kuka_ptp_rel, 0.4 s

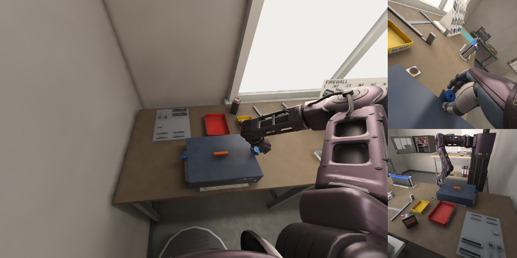R joints 104 53 -148 102 66 -74 153, 417 -395 101, 0 0 -100, -10 -99 0, 28, tips 11 19 104, 21 60 106, 4 59 105, -9 35 47, -18 35 43. Torso joints 757. Base. Head -12 48. Camera 129 -19 656, 65 -14 -74, -21 -98 0

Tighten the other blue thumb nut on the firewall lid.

PTP_REL {A1 -2.26, A2 20.06, A3 6.53, A4 10.58, A5 -31.84, A6 14.05, A7 -37.72}
GRIP(28.6)
SET_thumb({thumb_x 0.9, thumb_y 0.8, thumb_z 0.0})
SET_ring({ring_x 0.1, ring_y -0.4, ring_z 5.3})
SET_little({little_x -0.8, little_y -0.1, little_z 4.2})
SET_torso({t1 -2.3})
